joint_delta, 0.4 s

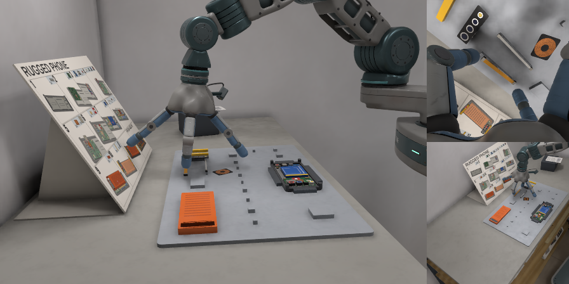R joints 42 -66 44 74 5 53 -76, 660 77 46, 15 1 -99, -11 99 0, 80, tips 0 -50 158, 124 0 138, 0 50 158, -124 0 138. Torso joints 536. Camera 524 933 286, 9 -97 -24, -100 -8 -4

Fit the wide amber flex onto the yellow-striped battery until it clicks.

R493488506506532484476493t500504499i498500502m500494499r501500501
